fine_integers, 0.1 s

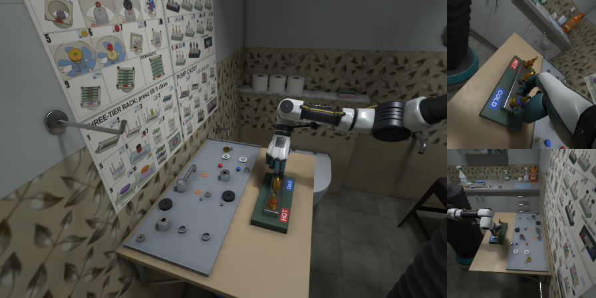R 445 -440 87, 0 0 -100, 30 95 0, 31, tips 15 23 125, 23 69 126, 6 69 126, -10 40 66, -22 39 59. Base. Camera 582 246 638, 9 -83 -55, -100 -9 -3
44500,-44030,8702,4796,31004,-13,3087,1523,2348,12451,2347,6947,12576,648,6923,12578,-1001,3994,6595,-2156,3868,5939,0,0,0

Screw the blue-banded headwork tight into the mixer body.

44558,-44062,8692,5743,30856,-2,2092,1516,2772,12450,2347,6347,12576,648,6418,12571,-1006,3991,6574,-2132,3861,5939,17,10,-4
